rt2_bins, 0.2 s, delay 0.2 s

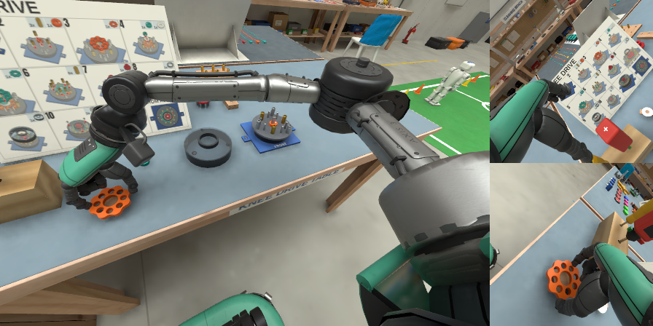R 457 90 825, 0 0 -100, -11 99 0, 41, tips 15 9 125, 15 86 125, 6 44 69, -10 40 61, -21 40 55. L 530 256 1113, 17 -6 -98, -92 34 -18, 96, tips 15 12 123, 21 -106 124, 4 -106 125, -13 -107 122, -28 -104 102. Base. Head -26 35. Camera 196 -39 1167, 55 -36 -75, -42 -90 12

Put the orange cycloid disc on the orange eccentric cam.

0 128 126 138 128 128 128 186 128 128 128 128 128 128 128 128 127 128 129 127 128 129 126 128 128 128 128 128 128 0 128 128 128 128 128 128 128 128 128 128 128 128 128 128 128 128 128 128 128 128
